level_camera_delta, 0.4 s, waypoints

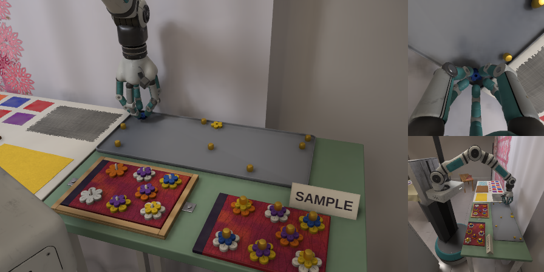R -181 462 883, -2 100 1, -82 -3 57, 27, tips 0 -22 146, 21 -7 146, 13 17 147, -12 17 146, -21 -7 146. Base. Camera 491, -2 53 85, 100 3 0

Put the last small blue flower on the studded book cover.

R499507500501500500499t500500500i500500500m500500500r500500500l500500500 B500500500
